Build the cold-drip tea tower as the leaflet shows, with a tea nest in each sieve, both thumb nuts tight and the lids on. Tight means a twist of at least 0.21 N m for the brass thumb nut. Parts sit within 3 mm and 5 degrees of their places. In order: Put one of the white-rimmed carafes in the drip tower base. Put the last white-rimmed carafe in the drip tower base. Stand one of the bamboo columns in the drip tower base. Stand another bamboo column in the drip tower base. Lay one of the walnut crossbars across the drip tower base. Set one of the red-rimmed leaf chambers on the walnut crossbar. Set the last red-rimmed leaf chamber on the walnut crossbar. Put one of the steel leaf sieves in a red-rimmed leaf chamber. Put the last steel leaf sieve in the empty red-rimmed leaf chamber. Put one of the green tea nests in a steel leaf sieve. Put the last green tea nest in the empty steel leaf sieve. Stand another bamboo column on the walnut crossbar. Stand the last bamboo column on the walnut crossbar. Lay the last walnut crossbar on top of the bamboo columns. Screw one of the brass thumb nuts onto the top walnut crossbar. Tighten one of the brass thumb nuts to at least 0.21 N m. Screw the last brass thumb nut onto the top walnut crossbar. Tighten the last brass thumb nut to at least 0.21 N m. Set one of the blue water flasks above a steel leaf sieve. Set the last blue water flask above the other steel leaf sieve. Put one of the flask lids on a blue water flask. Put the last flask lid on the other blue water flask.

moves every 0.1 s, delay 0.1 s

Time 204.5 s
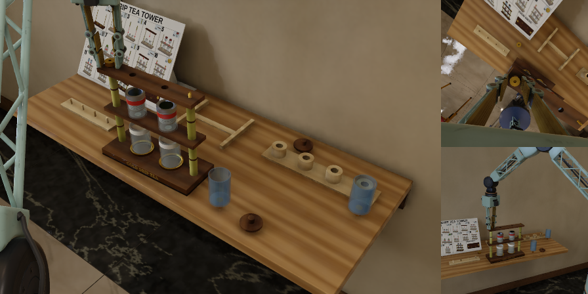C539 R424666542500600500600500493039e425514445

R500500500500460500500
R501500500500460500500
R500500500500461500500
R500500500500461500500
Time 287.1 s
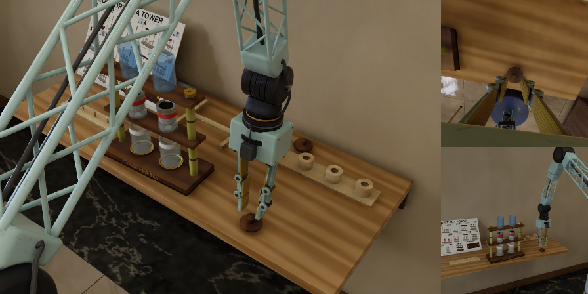C539 R518724461494599492582500443038e501529435

R500516500
R499510500
R500504500
hold
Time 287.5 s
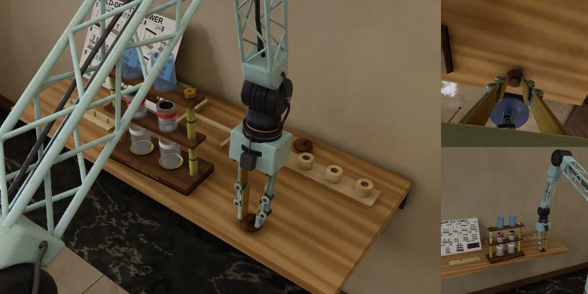C539 R518731461494599491582500443038e503534438

hold
R499500500500500500470
hold
hold
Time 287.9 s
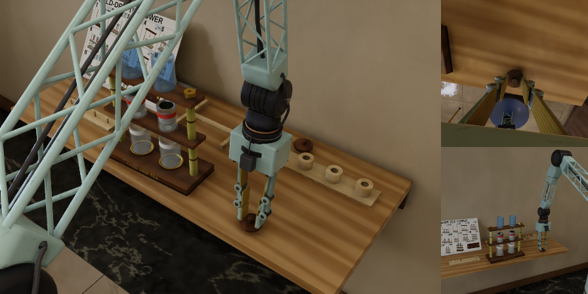C539 R518731461494599492582500443038e503535439

hold
hold
hold
hold
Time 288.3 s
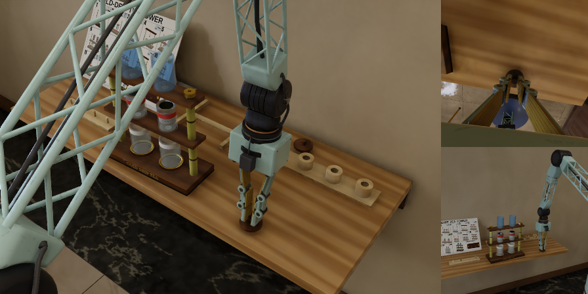C539 R518731461494599492582500443016e503535439

hold
R500494500
R500486500
R500473500
R499463501
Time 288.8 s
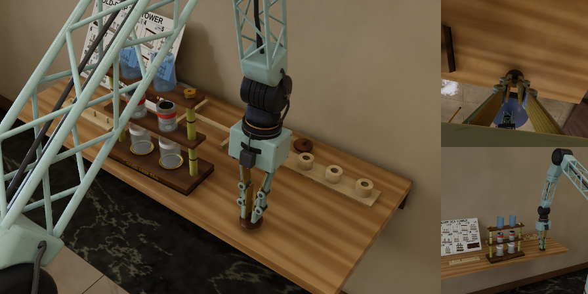C539 R518725461494600492582500443016e501529436

R498453503
R496449504
R494449506
R492449508
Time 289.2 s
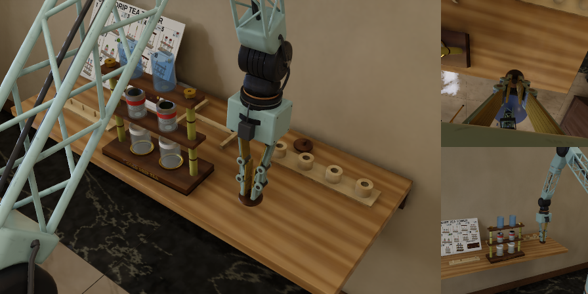C539 R516704462495600493582500443016e492514426

R490450510
R488450512
R486452515
R484453516
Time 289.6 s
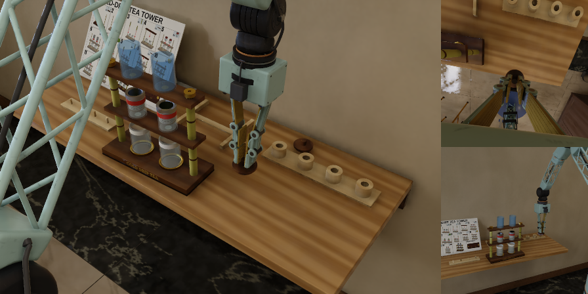C539 R511682467495600492582500443016e481501417

R481455519
R479456521
R477458523
R476460524
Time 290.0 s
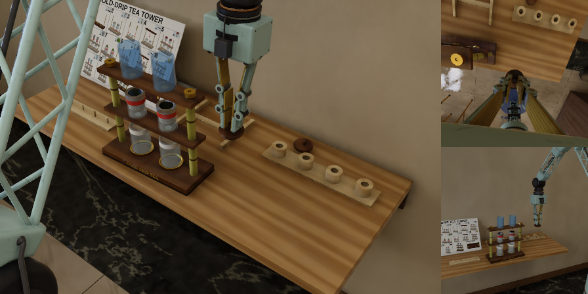C539 R503665475495600492582499443016e473494412

R474462527
R473465528
R471466529
R470468530
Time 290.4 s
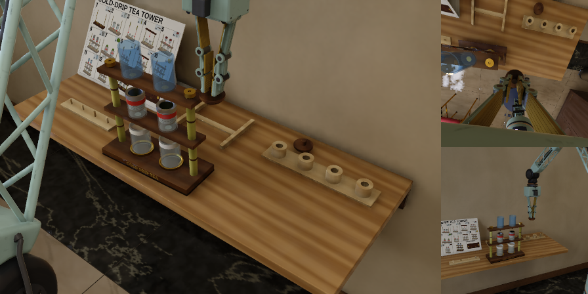C539 R491647488495600491582499443016e461489409

R469470531
R469471532
R468473533
R467476533
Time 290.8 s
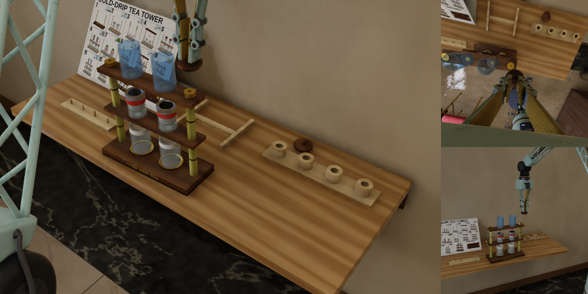C539 R477634501495599491582499443016e453489412

R467483533
R469492531
R476508524
R485520515
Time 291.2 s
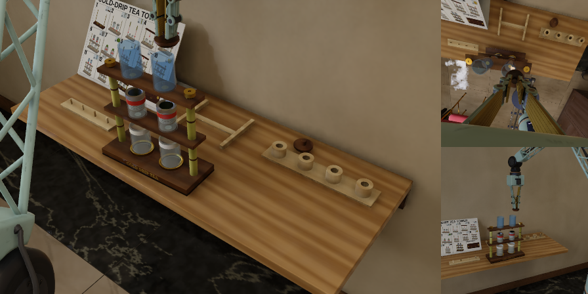C539 R466629512495599490582499443016e448491416

R493522508
R498517503
hold
R501503500
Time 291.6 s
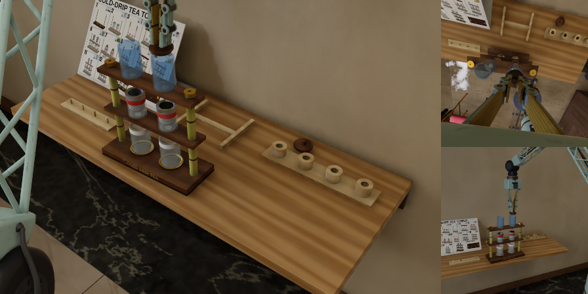C539 R463637515494599491582500443016e447495422

hold
R500501500
hold
hold
R500504500
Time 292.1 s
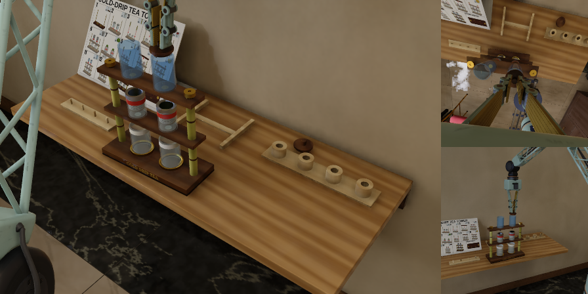C539 R463637515494599492582500443016e448495422

R500507500
R500509500
R500508500
R500508500
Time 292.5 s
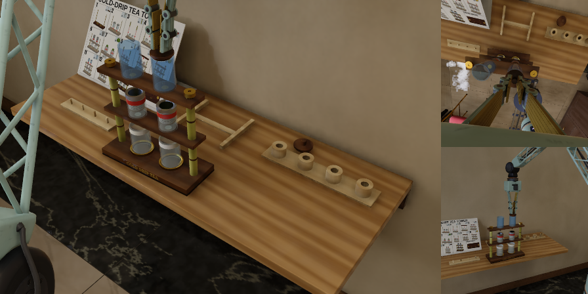C539 R463640515494599491582500443016e448496423

R500507500
hold
hold
R500503500500500500516
hold
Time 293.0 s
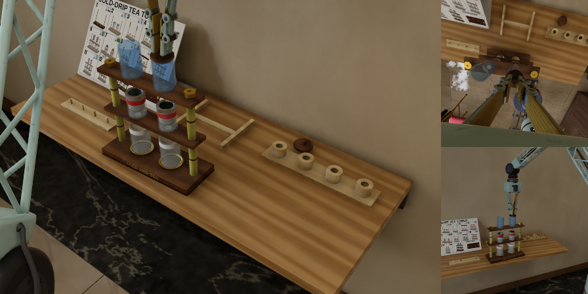C539 R463642515494599491582500443016e448496424

hold
hold
hold
hold
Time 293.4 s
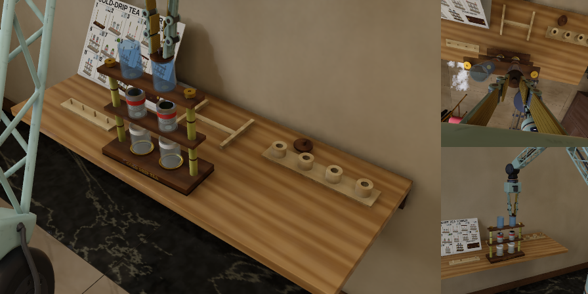C539 R463643515494599491582500443032e448497424

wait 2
R500494501
R501486501
R503478501
R509476501501500500500
R523486505501500499500
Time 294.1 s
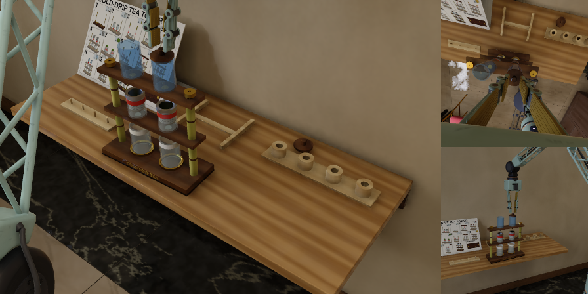C539 R464637516494599492582500443032e448495422

R537498509501500499500
R546510513502500499500
R550517512503500498503
R550521512503500498503
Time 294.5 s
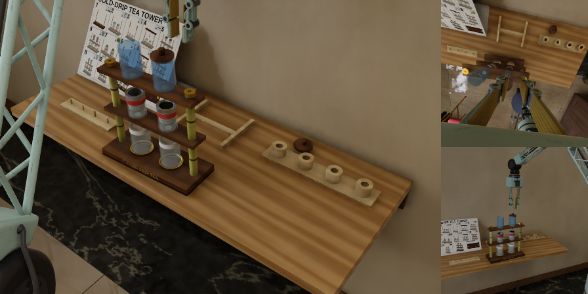C539 R478635519495600494582500443032e454497423

R550524512503500497500
R550525513503500497500
R549525512504500497500
R549526512504501496500
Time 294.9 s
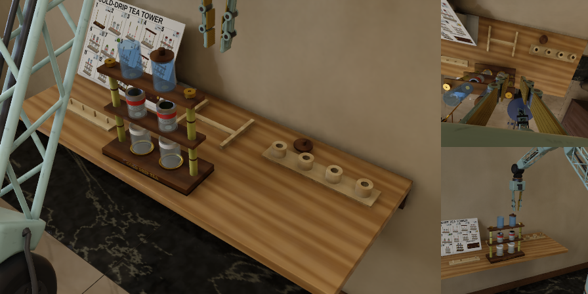C539 R502646525497600497582501443035e469507430

R548527512504501496500
R547529512504500496500
R546531512504500496503
R545533510504500496500
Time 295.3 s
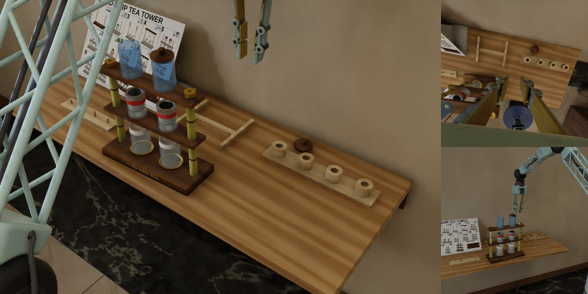C539 R520656529500600500582501443035e477514434

R543535511504500496500
R541537510504500497500
R539539511505500497500
R537542509505500496500
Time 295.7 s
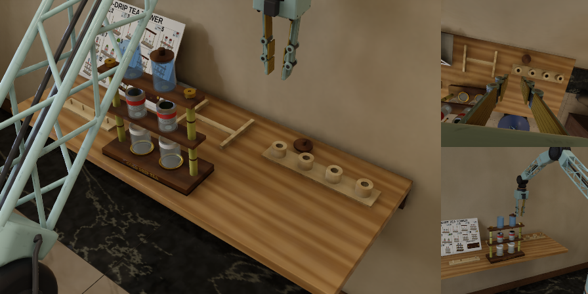C539 R538670533502600504582500443038e489526440

R533545508504500496500
R529549507504500496500
R525550507505500496500
R519552505505500496500
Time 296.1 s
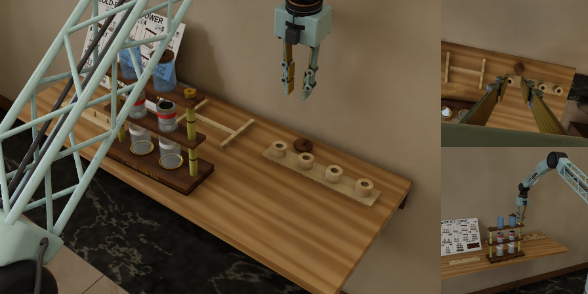C539 R554692537505600508582500443038e501543447

R515553504504500497500
R510552503504500497500
R506546502504501497500
R502534500
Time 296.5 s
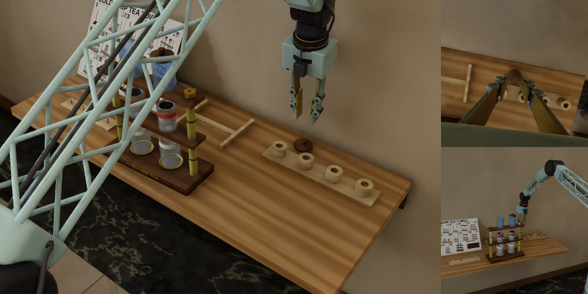C539 R560711538507599511582500443038e505554450

R500522500502500498500
R499509500
hold
hold
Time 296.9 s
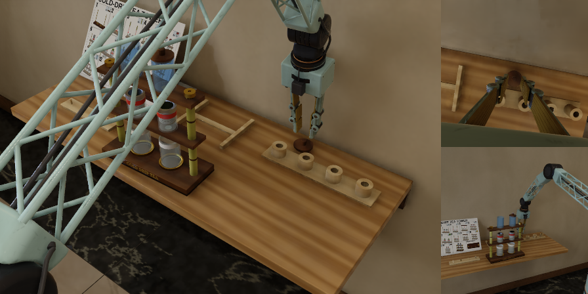C539 R561722538510599514582500443038e506559452

hold
R500506500
R500512500
R500518500
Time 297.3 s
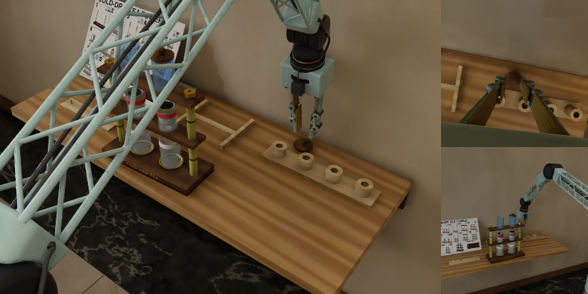C539 R561722538510598514582500443038e506559452

R500520500
R500517500
R500512500
hold
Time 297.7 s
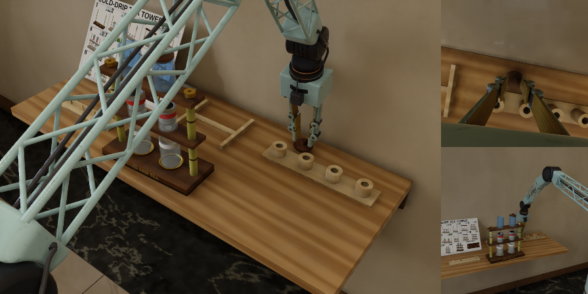C539 R561731538510599514582500443038e508566455

hold
hold
R500500500500500500470
hold
